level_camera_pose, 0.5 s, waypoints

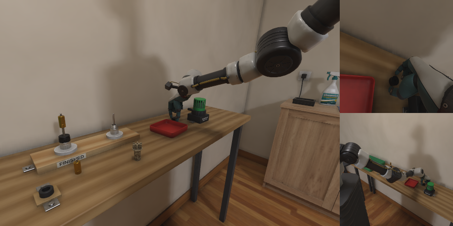R 32 251 775, 0 100 0, -48 0 88, 24, tips 15 20 125, 15 74 125, 6 43 74, -10 40 66, -21 39 60. Base. Camera 1068, 1 28 96, 100 -4 0
R508563444500600500452500588024t500500500i500500500m500500500r500500500l500500500 B500500500

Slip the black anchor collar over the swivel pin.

R508563444500600500452500588015t500506500i500495500l500500499
